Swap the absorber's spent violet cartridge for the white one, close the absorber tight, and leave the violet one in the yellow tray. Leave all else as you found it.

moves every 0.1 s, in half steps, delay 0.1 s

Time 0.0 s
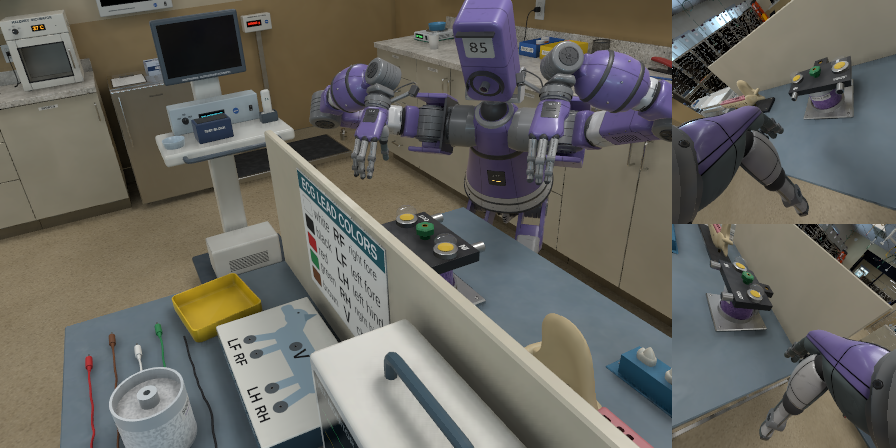C528 R509629563500600500455500411096t515488623i521606624m504606625r487607622e478613639 L593620518500600500545500589096t515512623i521394624m504394625r487393622e672605533

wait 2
Li501500500r500511501
Li502500500m501500500r500542494
Li502500500m502500500r502563467
Lr503550448
Lr502522457
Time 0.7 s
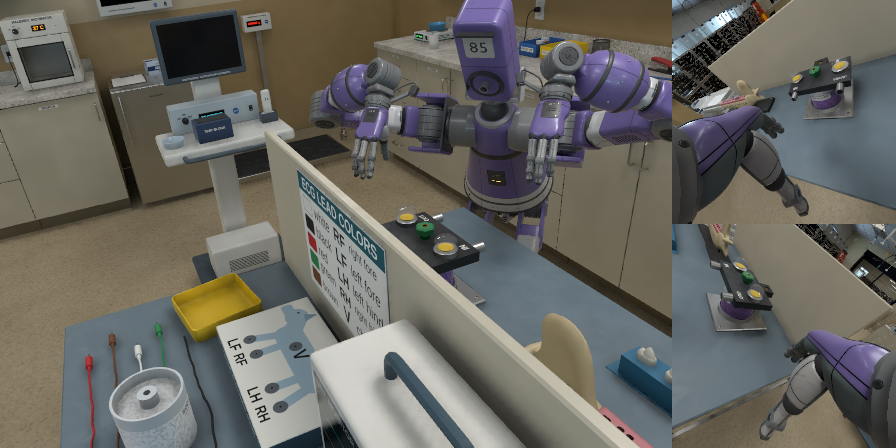C528 R509629563500600500455500411096t515488623i521606624m504606625r487607622e478613639 L593620518500600500545500589096t515512623i523395624m505394625r488451601e672605533

Lr501502477
Lr500500492
Lr500499496
Lr500500499
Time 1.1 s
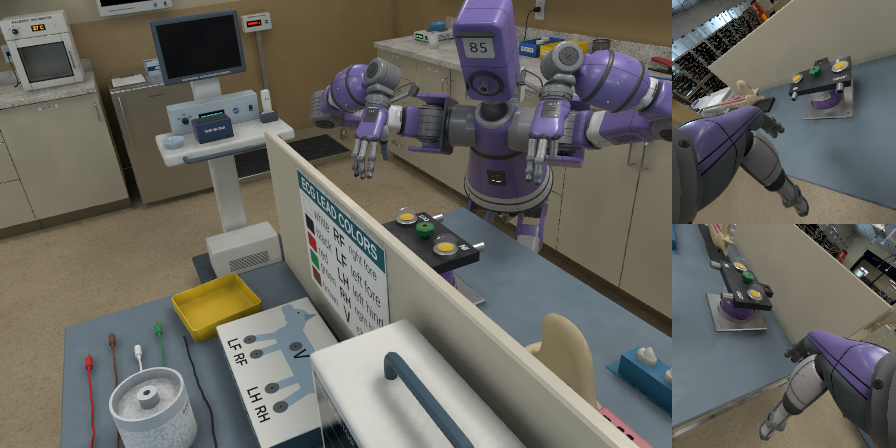C528 R509629563500600500455500411096t515488623i521606624m504606625r487607622e478613639 L593620518500600500545500589096t515512623i523394624m506394625r490460566e672605533

Ri501500500r500489501
Ri502500500m501500500r500458494
Ri502500500m502500500r502437467
Rm502500500r503451448
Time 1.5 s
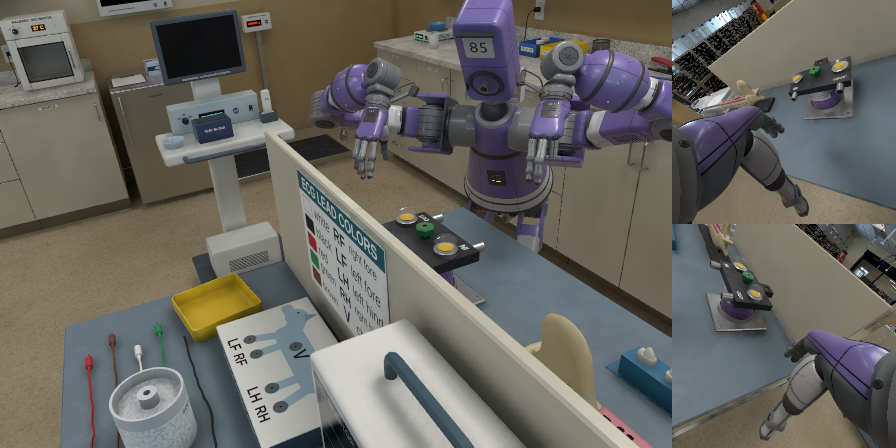C528 R509629563500600500455500411096t515488623i523605624m505606625r488561613e478613639 L593620518500600500545500589096t515512623i523394624m506394625r490460566e672605533

Rr502479458
Rr501497480
Rr500499493
Ri500498501r500500495 Li501502501
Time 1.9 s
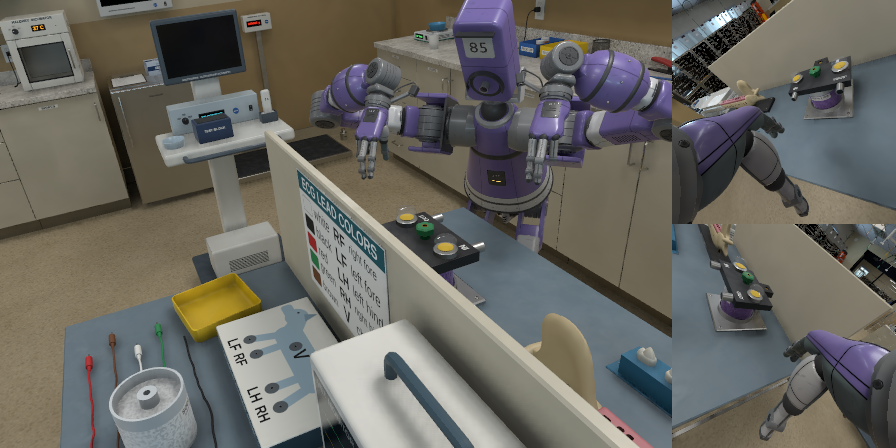C528 R509629563500600500455500411096t515488623i523606624m506606625r490540570e478613639 L593620518500600500545500589096t515512623i523394624m506394625r490460566e672605533

R506496505t500506501i500491501m500494500 L505498511500498500500t500494501i500509501m500506500
R515488514500502500500t500511501i500486501m500488500 L515494529500496500500t500489501i500514501m500512500
R529474524500506500500t500512501i501488500m500488500 L528486551500494500500t500488501i500512500m500512500
R541464535500508500500t500513500i501490500m500488500 L540482572500492500500t500487500i500510500m500512500
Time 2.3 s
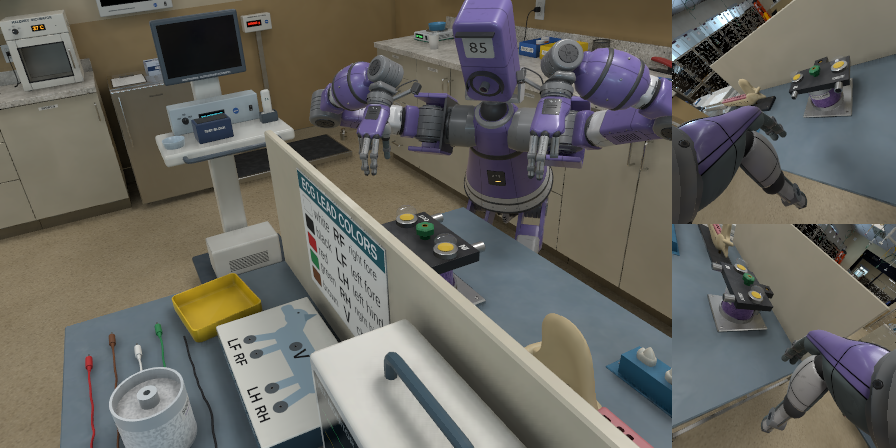C528 R513626566500600500453500412081t515498624i523592626m506596625r490540566e479611638 L596619524500600500543500590080t515502624i523408626m506405625r490460566e674604534

R548458542500508500500t500512500i500489500m500488500 L540482572500490500500t500488500i500511500m500512500
R550458543500508500500t500513500i500489500m500488500 L530486557502492499500t500487500i500511500m500512500
R542464536500506500500t500511500i500495500m500489500 L517492535502496499500t500494500i500505500
R530474526502504499500t500511499i500497499m500496499r500500499 Lt500489499i500503499m500504499r500500499
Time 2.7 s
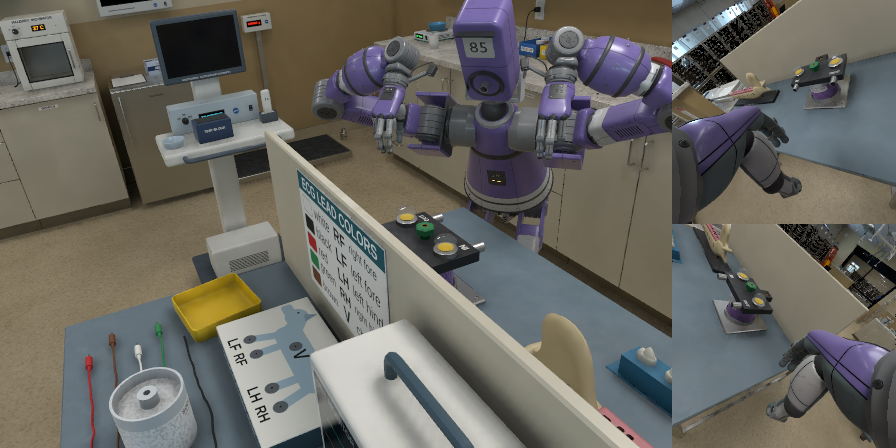C528 R523618574500600499448499415052t515513624i524580626m506581625r490540566e481604636 L603616536500600500538500593054t515488624i523420626m506419625r490460566e676601537

R517486515t500499500i500497500m500498500r500501500 Lt500499500i500503500m500502500r500500499
R506494505t501500500i500498500m500499500r500501500 Lt500497500m500504500r500499500
R501498502500502500500t501513498i499493499m500491498r500500498 Lt501489499i500507500m500507499r500500499
R500500500t500501500i500499500m500498500r500499500 L500500500t500499500i500501500m501502500r500500501
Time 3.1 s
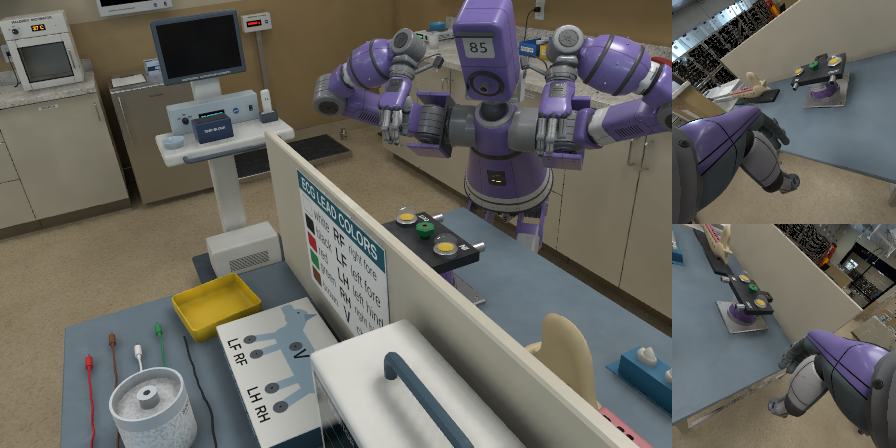C528 R525616576500600500447500415042t516519624i524576625m506576625r490541565e482602635 L603616536500600500538500593043t515482624i523424625m506424625r490459566e676601537

Rt500507500i500496500m500496500r500499500 Lt500493499i500503499m500504499r500500499
Rt499494501i500503501m500503501r500500501 Lt499505501i500497500m500498501r500500501
Ri500502500 B500498497
B500494491
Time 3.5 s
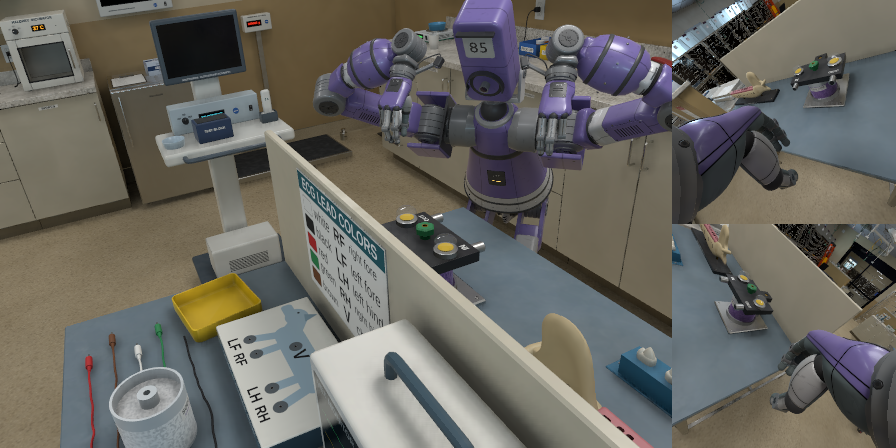C528 R525616577500600500446500416042t515519624i523576625m506576625r490540566e482602635 L603616537500600500538500592042t515481624i523424625m506424625r490460566e676601537

Lt500502500 B500488482
Rt500499500 B500482473
B500477465
B499472458
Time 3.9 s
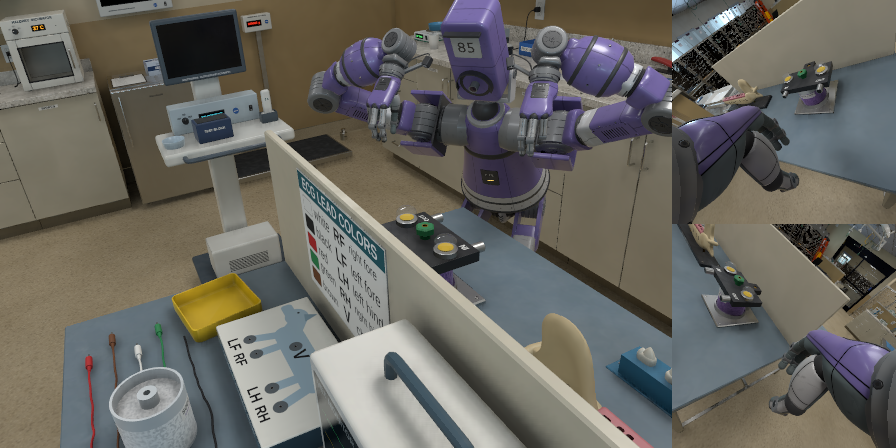C528 R514616586500600500440500420044t515517624i523577625m506577625r490540566e476602648 L589616540500600500545500589045t515483625i523423625m506423625r490460566e662601535

B499468452
B499466449
B499465447
B498464445
